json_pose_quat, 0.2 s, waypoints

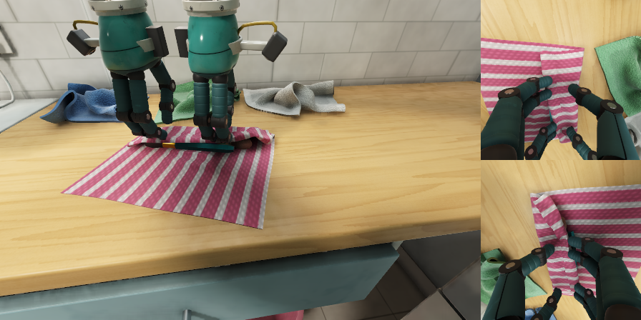R 487 -46 918, 13 -5 -99, -91 39 -14, 20, tips 0 -18 144, 12 19 145, -12 18 145. L 520 51 919, 12 -6 -99, 92 -38 14, 24, tips 0 20 145, 12 -21 146, -12 -21 146. Base. Head -11 35. Camera 195 -17 1059, 80 -16 -57, -19 -98 0
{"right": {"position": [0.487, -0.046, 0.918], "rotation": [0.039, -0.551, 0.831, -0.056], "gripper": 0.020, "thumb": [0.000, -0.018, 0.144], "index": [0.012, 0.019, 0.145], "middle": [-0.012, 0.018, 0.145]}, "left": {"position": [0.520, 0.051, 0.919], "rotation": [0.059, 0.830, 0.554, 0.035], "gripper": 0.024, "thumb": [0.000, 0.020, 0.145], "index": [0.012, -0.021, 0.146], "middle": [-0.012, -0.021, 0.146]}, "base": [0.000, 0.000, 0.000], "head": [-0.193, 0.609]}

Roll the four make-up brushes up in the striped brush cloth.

{"right": {"position": [0.484, -0.045, 0.918], "rotation": [0.045, -0.551, 0.831, -0.068], "gripper": 0.005, "thumb": [0.000, -0.008, 0.141], "index": [0.012, 0.010, 0.144], "middle": [-0.012, 0.010, 0.144]}, "left": {"position": [0.516, 0.053, 0.919], "rotation": [0.074, 0.828, 0.554, 0.045], "gripper": 0.020, "thumb": [0.000, 0.018, 0.145], "index": [0.012, -0.019, 0.147], "middle": [-0.012, -0.019, 0.146]}}
